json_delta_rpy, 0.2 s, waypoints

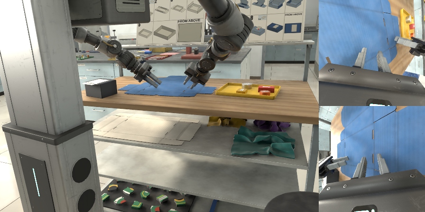R 669 -35 40, 38 65 -65, 32 -76 -57, 30. L 637 130 39, 37 -66 -65, -33 -75 57, 30. Base. Camera -507 -583 331, 81 50 -29, 51 -86 -5

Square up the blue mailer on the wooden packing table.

{"right": {"position": {"x": -0.4, "y": 0.2, "z": -11.5}}, "left": {"position": {"x": -0.6, "y": 0.5, "z": -12.1}, "rotation": {"roll": 0.0, "pitch": 0.0, "yaw": 0.1}}}
